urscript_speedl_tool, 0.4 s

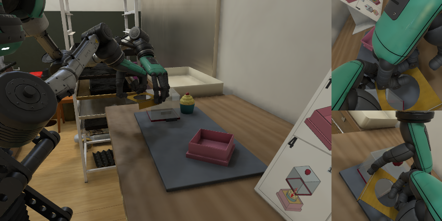R -108 230 758, 2 100 2, 76 -3 65, 20, tips 17 22 107, 17 71 107, 7 43 74, -10 40 66, -22 40 59. L -58 242 804, -10 99 -10, -64 1 77, 82, tips 16 1 125, 21 -96 126, 4 -96 125, -12 -91 121, -27 -93 108. Base. Camera 341, 0 34 94, 100 1 0

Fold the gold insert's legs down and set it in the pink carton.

speedl(in_tool([-0.139, -0.123, -0.080, 0.00, 0.00, 0.00]), a=5) # right
rq_move(201) # right
set_thumb([0.000, 0.000, 0.000]) # right
set_index([0.000, 0.000, 0.000]) # right
set_middle([0.000, 0.000, 0.000]) # right
set_ring([0.000, 0.000, 0.000]) # right
set_little([0.002, -0.003, 0.003]) # right
speedl(in_tool([0.007, -0.005, -0.043, -0.01, 0.00, -0.04]), a=5) # left
rq_move(78) # left
set_thumb([-0.001, 0.010, -0.001]) # left
set_index([-0.002, -0.004, -0.002]) # left
set_middle([0.000, -0.003, 0.000]) # left
set_ring([0.000, 0.000, 0.000]) # left
set_little([0.000, 0.000, 0.000]) # left
set_base([0.000, 0.000, 0.000])
